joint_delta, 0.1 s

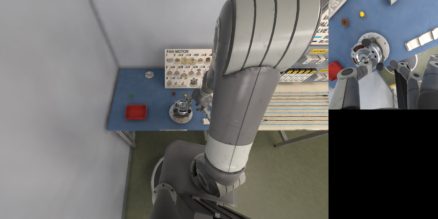R joints -37 20 -34 136 30 34 72, 437 66 160, 5 12 -99, -35 -93 -13, 36, tips 0 -31 176, 30 123 159, 0 28 178, -30 124 157. Torso joints 873. Base. Camera 3 171 873, 46 10 -88, 21 -98 0

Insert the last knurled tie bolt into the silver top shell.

R568532527437445557363501t500500500i500502498m500500500r500500500 B500500500
